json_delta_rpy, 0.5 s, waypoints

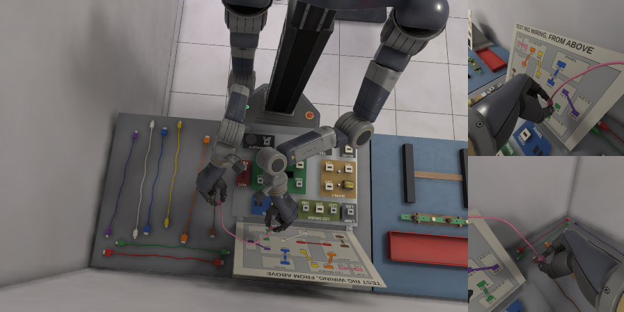R 558 -224 193, 49 35 -80, 57 -82 -1, 3, tips 16 33 124, 16 58 127, 7 44 65, -10 42 57, -22 41 52. L 610 -43 170, 52 -26 -82, -45 -89 0, 3, tips 15 -33 124, 16 -58 126, 7 -44 65, -10 -42 58, -22 -41 52. Base. Camera 657 -166 1206, -24 -3 -97, -14 99 1

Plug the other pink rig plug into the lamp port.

{"right": {"position": {"x": -0.3, "y": 0.2, "z": 0.3}, "rotation": {"roll": 0.0, "pitch": -0.1, "yaw": 0.0}, "grip": 0.00, "thumb": {"thumb_x": 0.5, "thumb_y": 7.0, "thumb_z": -2.0}, "index": {"index_x": 1.2, "index_y": -9.1, "index_z": -3.4}, "middle": {"middle_x": -0.1, "middle_y": -0.1, "middle_z": -0.6}, "ring": {"ring_x": -0.1, "ring_y": -0.2, "ring_z": 0.1}, "little": {"little_x": 0.6, "little_y": -0.9, "little_z": -0.2}}, "left": {"position": {"x": -0.4, "y": -0.3, "z": 0.3}, "rotation": {"roll": 0.0, "pitch": -0.1, "yaw": 0.0}, "grip": 0.00, "thumb": {"thumb_x": 0.8, "thumb_y": -6.1, "thumb_z": -1.8}, "index": {"index_x": 0.8, "index_y": 7.7, "index_z": -2.4}, "middle": {"middle_x": 0.0, "middle_y": 0.0, "middle_z": 0.1}, "ring": {"ring_x": -0.2, "ring_y": -0.5, "ring_z": -0.3}, "little": {"little_x": 0.1, "little_y": -0.2, "little_z": -0.3}}, "base": {"forward": -19.1, "left": 4.7, "turn_left": 15.8}}
